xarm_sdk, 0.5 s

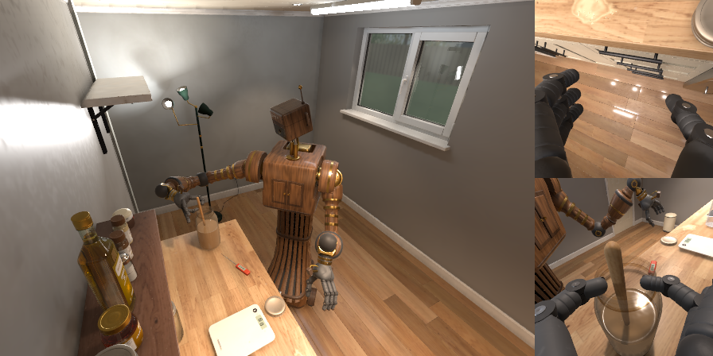R 470 -372 248, 0 97 -23, 100 -1 -1, 34, tips 0 -27 129, 23 99 132, 0 25 131, -23 98 133. L 678 280 83, 59 0 -81, -52 -77 -38, 100, tips 0 60 145, 23 -58 147, 0 -58 147, -23 -58 147. Camera 1375 309 1034, -82 -29 -50, -33 94 -1
right.set_servo_cartesian([469.7, -372.2, 247.7, -178.2, -76.9, 87.8])
right.set_gripper_position(229)
right.move_thumb(0.0, -26.8, 129.2)
right.move_index(23.0, 99.1, 132.0)
right.move_middle(0.0, 24.9, 130.6)
right.move_ring(-23.0, 98.0, 133.2)
left.set_servo_cartesian([678.4, 279.7, 82.6, -155.0, -27.0, -46.1])
left.set_gripper_position(676)
left.move_thumb(0.0, 59.6, 144.7)
left.move_index(23.0, -57.7, 146.9)
left.move_middle(0.0, -58.4, 146.6)
left.move_ring(-23.0, -57.9, 147.0)

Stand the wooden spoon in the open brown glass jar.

right.set_servo_cartesian([469.8, -371.9, 248.0, -178.2, -76.9, 87.9])
right.set_gripper_position(242)
right.move_thumb(0.0, -27.4, 128.6)
right.move_index(23.0, 101.6, 129.7)
right.move_middle(0.0, 25.9, 130.3)
right.move_ring(-23.0, 102.4, 128.9)
left.set_servo_cartesian([677.5, 279.8, 82.7, -154.9, -27.0, -46.1])
left.set_gripper_position(675)
left.move_thumb(0.0, 60.5, 144.6)
left.move_index(23.0, -58.3, 146.8)
left.move_middle(0.0, -57.8, 146.7)
left.move_ring(-23.0, -58.1, 147.0)
